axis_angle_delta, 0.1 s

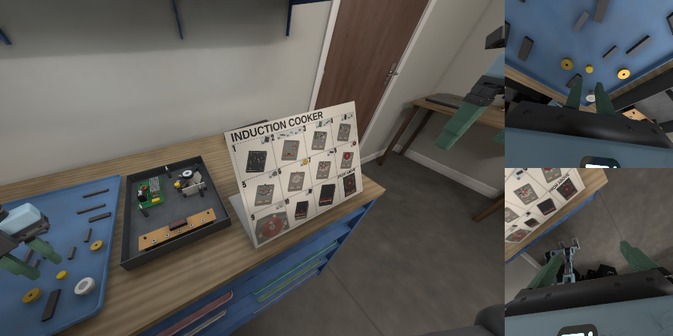R 402 -420 1155, 0 0 -100, 0 -100 0, 110. L 390 396 926, -17 -19 -97, 74 -67 0, 24. Base. Camera 204 -11 1302, 75 -10 -65, -13 -99 0

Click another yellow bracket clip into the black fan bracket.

right position: 0.0 0.0 0.0
left position: 0.0 0.1 -0.2; rotation: 0.64 0.18 -0.75 0.1
base: 0.0 0.0 0.0
